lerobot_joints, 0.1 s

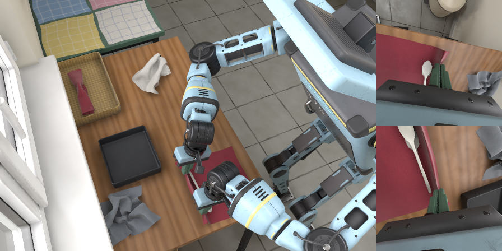R joints 98 23 -80 94 58 -87 -21, 557 -79 45, 24 1 -97, 97 -1 24, 2. L joints 104 23 -87 93 62 -82 -19, 559 75 44, 25 -1 -97, 97 0 25, 2. Torso joints 378. Base. Camera 771 449 1148, -22 -52 -83, -92 39 0
{"right_j1.pos": 98.4, "right_j2.pos": 23.4, "right_j3.pos": -80.0, "right_j4.pos": 94.0, "right_j5.pos": 58.4, "right_j6.pos": -87.0, "right_j7.pos": -21.1, "right_grip.pos": 2, "left_j1.pos": 103.8, "left_j2.pos": 23.1, "left_j3.pos": -87.3, "left_j4.pos": 93.4, "left_j5.pos": 62.4, "left_j6.pos": -82.4, "left_j7.pos": -18.7, "left_grip.pos": 2, "t1.pos": 378.3, "forward.pos": 0.0, "left.pos": 0.0, "turn_left.pos": 0.0}

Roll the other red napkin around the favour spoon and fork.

{"right_j1.pos": 98.4, "right_j2.pos": 25.7, "right_j3.pos": -83.0, "right_j4.pos": 101.9, "right_j5.pos": 51.7, "right_j6.pos": -86.1, "right_j7.pos": -14.0, "right_grip.pos": 1, "left_j1.pos": 103.4, "left_j2.pos": 25.4, "left_j3.pos": -89.2, "left_j4.pos": 101.3, "left_j5.pos": 54.9, "left_j6.pos": -82.1, "left_j7.pos": -11.9, "left_grip.pos": 1, "t1.pos": 377.9, "forward.pos": 0.0, "left.pos": -0.2, "turn_left.pos": 0.0}
